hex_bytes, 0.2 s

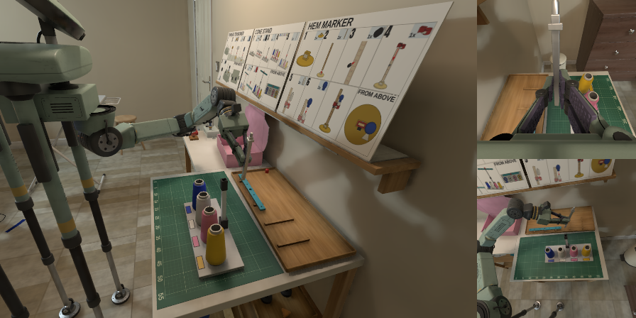R 29 286 615, 31 53 -79, -94 5 -33, 9. Base. Camera 549, 2 43 90, 100 -4 0

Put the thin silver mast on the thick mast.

81A99D7347D5A3D7C4FF5800800800
